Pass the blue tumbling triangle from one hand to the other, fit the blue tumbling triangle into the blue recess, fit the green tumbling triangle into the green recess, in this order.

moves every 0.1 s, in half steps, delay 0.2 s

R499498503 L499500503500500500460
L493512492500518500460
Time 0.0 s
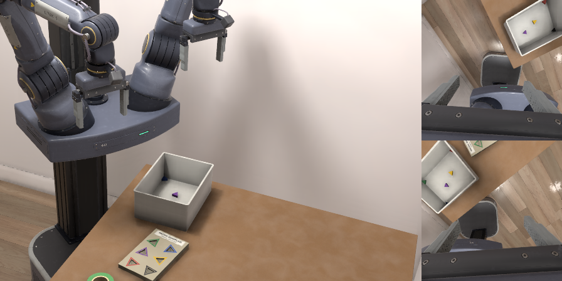C532 R442706587500600500420500439110e376634627 L502693648500600500421500439110e495632726

L483534478500546500460
L477550468500566500500
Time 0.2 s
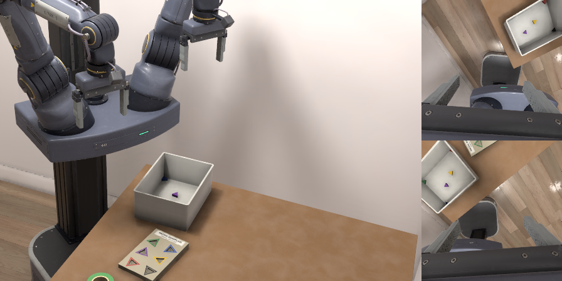C532 R442706588500600500420500439110e376634627 L501695647500600500415500448110e495632725

L473556463500574500460
L473558461498576501460
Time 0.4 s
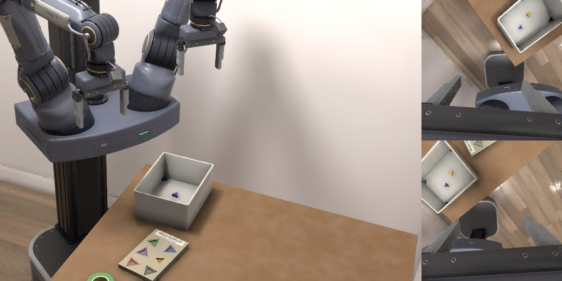C532 R442706587500600500420500439110e376634627 L498701643500600501404500473083e495632721

L473558463498574501460
L473558463498576501460
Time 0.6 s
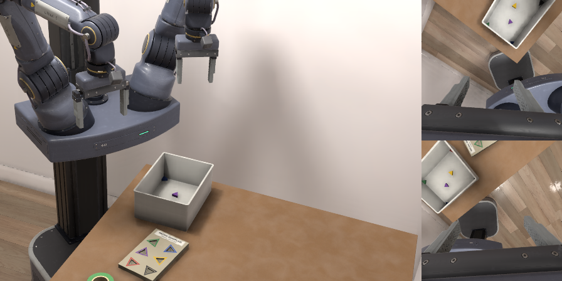C532 R442706587500600500420500439110e376634627 L496706639500600501400500494061e496632716

L473558463499578498460
L473558461499578498467
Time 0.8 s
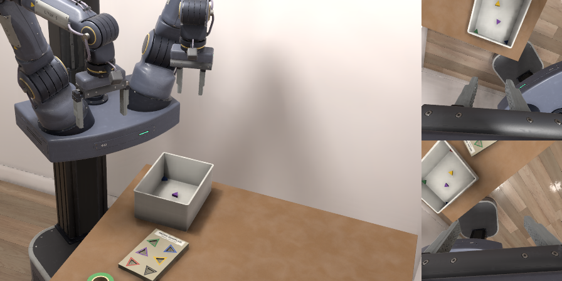C532 R442706588500600500420500439110e376634628 L493713635500600500402499522033e497633710

L473556463498576501500
L473558463498576501500
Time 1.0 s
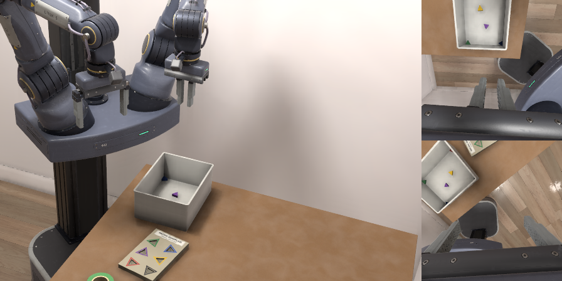C532 R442706587500600500420500439110e376634628 L490721629500600501417500556000e499634703

L473560463498578501500
L474558465500576500500
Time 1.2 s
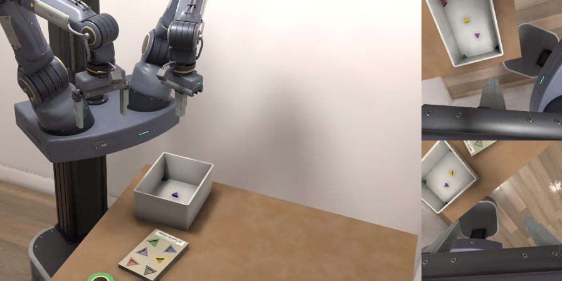C532 R442706588500600500420500439110e376634628 L488726626500600500432500573000e500636697

L477560466500576500500
L478564470498576501500
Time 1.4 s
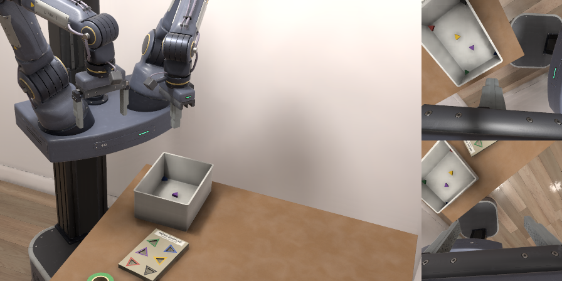C532 R442706588500600500420500439110e376634628 L484734621500600501462499593000e502639690

L483566477498576501500
L487570483498572501500
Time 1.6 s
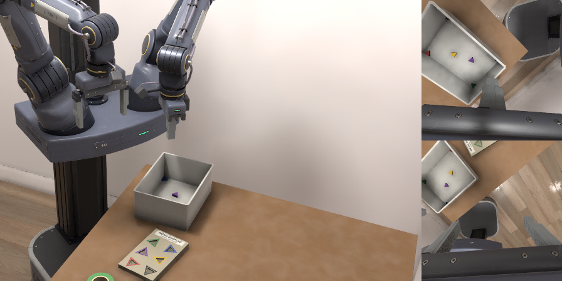C532 R442706587500600500420500439110e376634628 L482740618500600501483499599000e504642683

L492576490498566501500
L497574497499548498500
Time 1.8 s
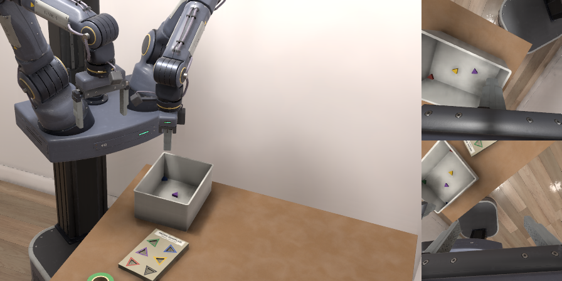C532 R442706587500600500420500439110e376634628 L481750616500600500518500598000e506646677

L500564500499520498500
L499544503
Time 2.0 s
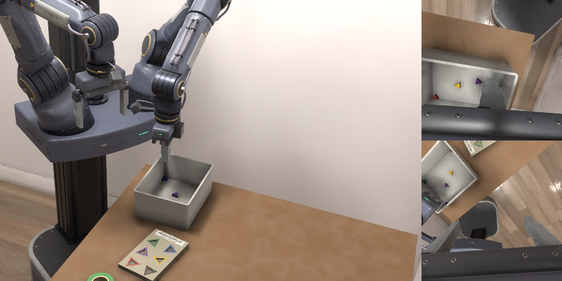C532 R442706587500600500420500439110e376634628 L481758616500600501532499595000e507650672

L500518504
hold
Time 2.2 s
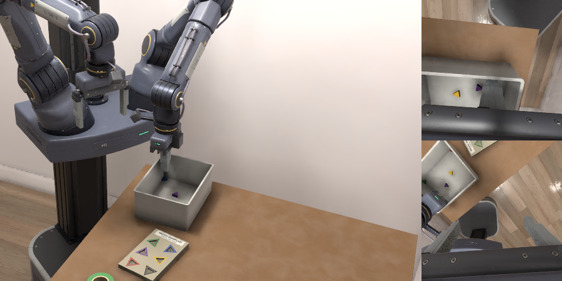C532 R442706587500600500420500439110e376634628 L481762616500600500532499595000e508653669

hold
hold
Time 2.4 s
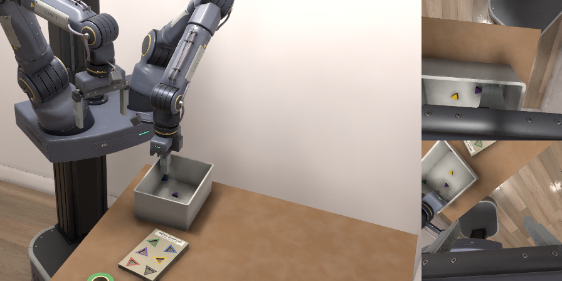C532 R442706587500600500420500439110e376634628 L480762616500600500532500595000e507653669

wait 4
L501518519
L502538533
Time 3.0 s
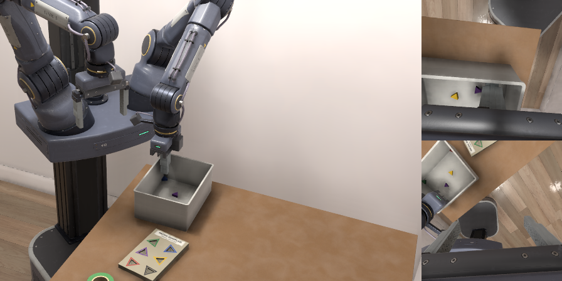C532 R442706587500600500420500439110e376634628 L480762616500600500532500595000e507653669

L501544532
L501538521
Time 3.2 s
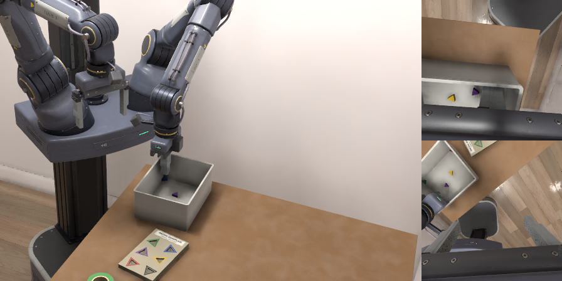C532 R442706588500600500420500439110e376634628 L481768620500600500532500595000e508653669

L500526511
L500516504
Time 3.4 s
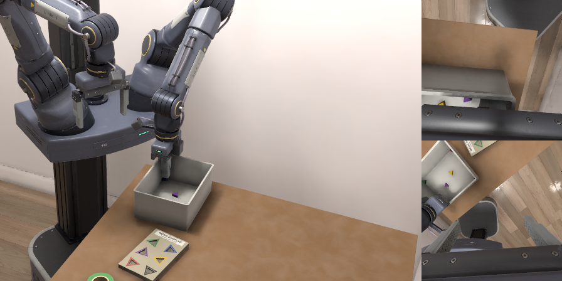C532 R442706587500600500420500439110e376634628 L481772622500600500532500595000e508654667

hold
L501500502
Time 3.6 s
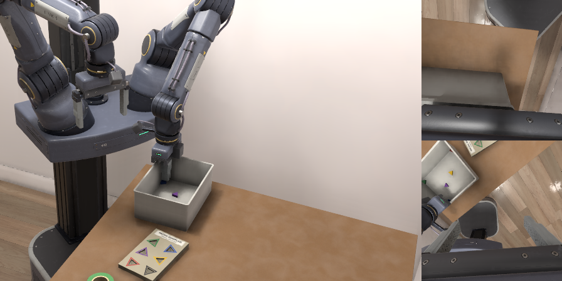C532 R442706587500600500420500439110e376634628 L481773622500600500532500595000e508655666

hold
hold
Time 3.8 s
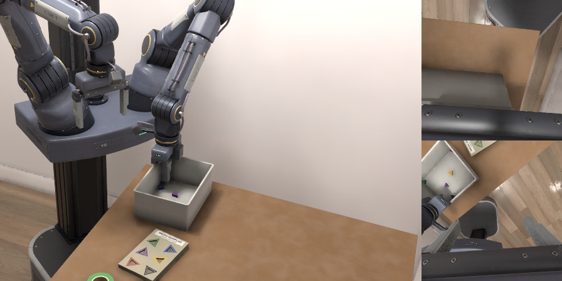C532 R442706587500600500420500439110e376634628 L481773622500600500532500595000e508655666

R483500489 L497480486
R466500477 L492462469
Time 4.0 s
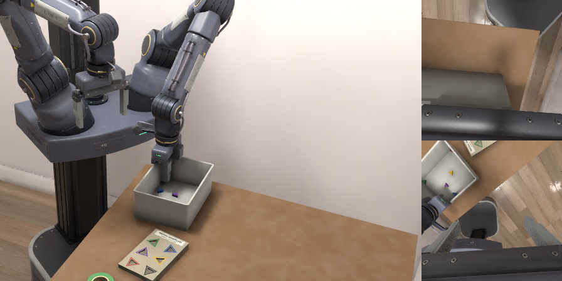C532 R442706587500600500420500439110e376634628 L481773622500600500532500595000e508655666

R453498466 L484458446
R447498462 L482462430
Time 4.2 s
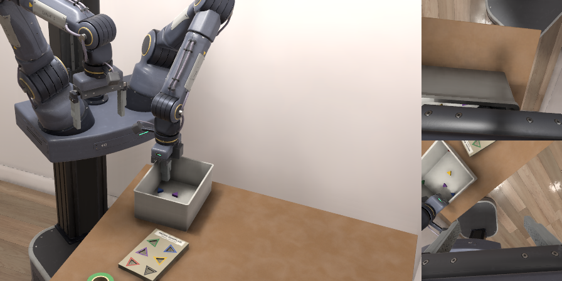C532 R439706585500600500421500439110e375634628 L480769618500600500532500595000e507655666

R453498466 L483470434
R466500477 L486476452
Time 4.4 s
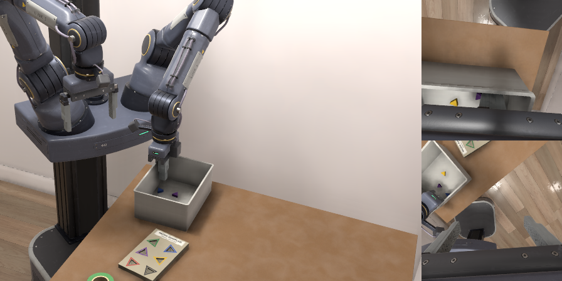C532 R433706580500600500421500439110e373634629 L478765610500600500532500595000e506656664

R481498488 L493486475
hold
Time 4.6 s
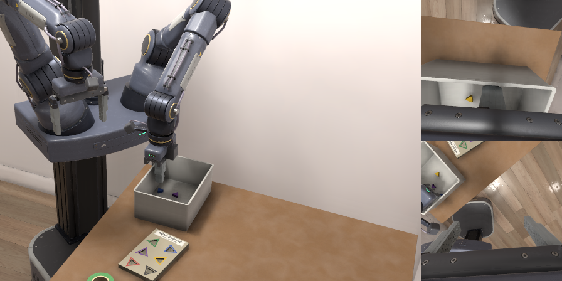C532 R428706577500600500420500439110e372634630 L477762604500600500532499595000e505658661

L501498502498500501500
hold
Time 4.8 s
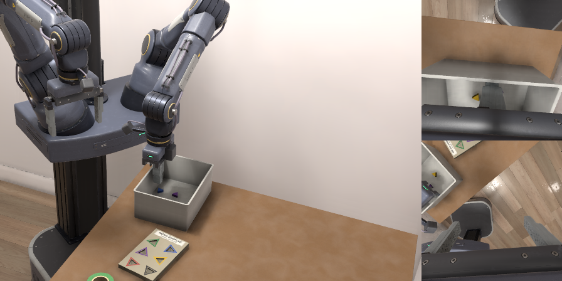C532 R428706577500600500420500439110e372634630 L476762603500600500532499595000e504658661

hold
hold
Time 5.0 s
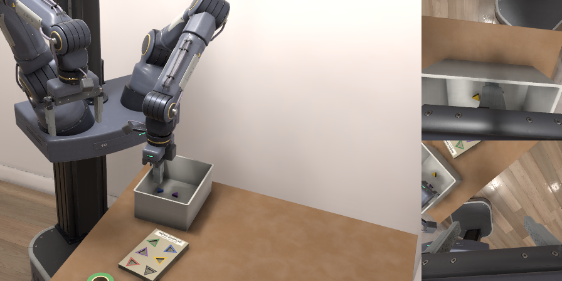C532 R428706577500600500420500439110e372634630 L477762604500600500532500595000e504658661

R501498504
R502498506
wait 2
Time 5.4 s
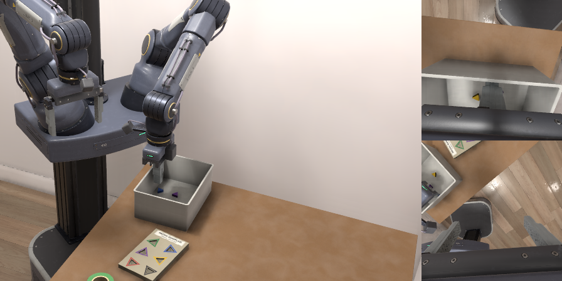C532 R428706577500600500420500439110e372634630 L477762604500600500532500595000e505658661

R499498503
hold
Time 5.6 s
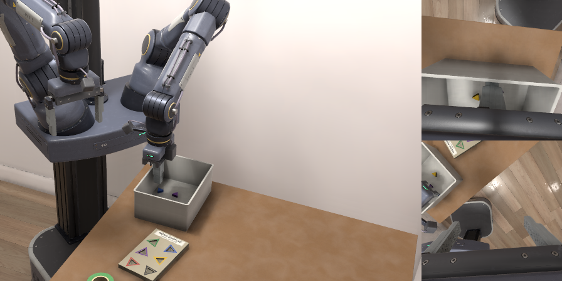C532 R428706577500600500420500439110e372634630 L477762604500600500532500595000e505658661

L502510510
L504530526
L506544532
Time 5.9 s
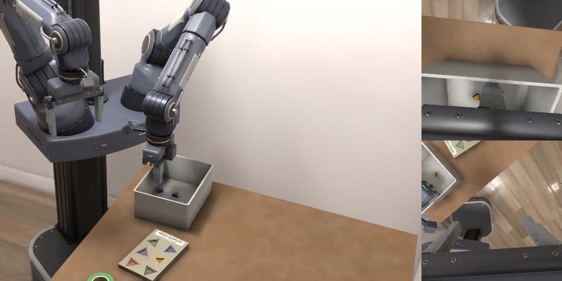C532 R428706577500600500420500439110e372634630 L477763604500600500532500595000e505658661

L505544524
L503534514
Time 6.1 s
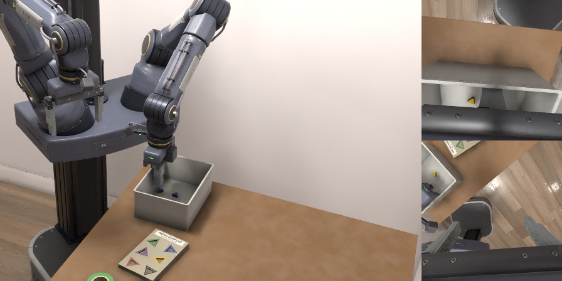C532 R428706577500600500420500439110e372634630 L477768607500600500532500595000e505659661

L499522509
L500510504
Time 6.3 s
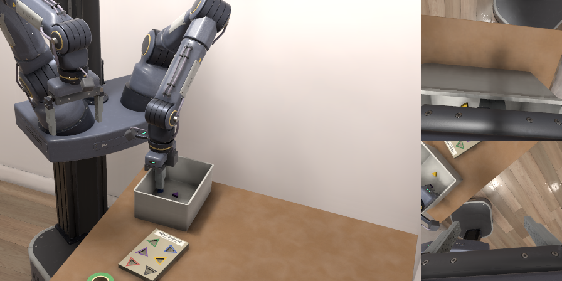C532 R428706577500600500420500439110e372634630 L478772609500600500532500595000e505660660

hold
hold
